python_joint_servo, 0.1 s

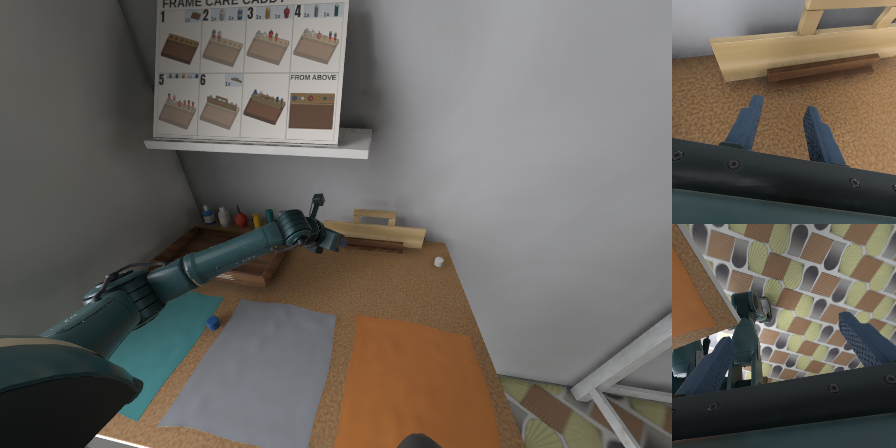R joints 97 96 -75 138 -73 105 -136, 255 -352 180, 0 1 -100, 0 -100 -1, 110. L joints 51 44 -54 101 -143 58 35, 612 190 78, 74 -20 -64, -27 -96 -1, 44. Torso joints 327. Base. Head 18 33. Camera 114 27 475, 80 26 -55, 31 -95 0
right.servo_j([1.695, 1.681, -1.310, 2.410, -1.280, 1.831, -2.373])
right.gripper.move(0.110)
left.servo_j([0.887, 0.767, -0.939, 1.769, -2.498, 1.019, 0.616])
left.gripper.move(0.044)
torso.move(0.327)
base.move(0.000, 0.000, 0.000)
head.move(0.314, 0.578)

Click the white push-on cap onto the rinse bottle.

right.servo_j([1.695, 1.681, -1.311, 2.410, -1.280, 1.831, -2.374])
left.servo_j([0.921, 0.656, -0.980, 1.701, -2.531, 1.023, 0.609])
